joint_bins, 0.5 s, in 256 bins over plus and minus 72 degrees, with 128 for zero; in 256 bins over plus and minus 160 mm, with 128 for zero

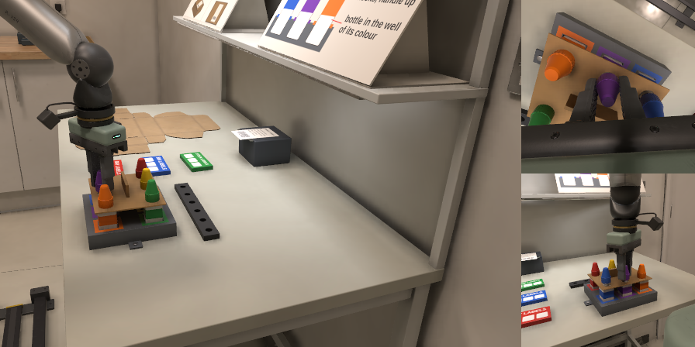R joints -93 43 -79 138 61 51 119, 335 157 92, 0 1 -100, -52 85 0, 25. Torso joints 526. Base. Camera 292 -695 465, 37 84 -39, 92 -38 5

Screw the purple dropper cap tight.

126 138 122 128 135 138 181 44 128 128 128 128
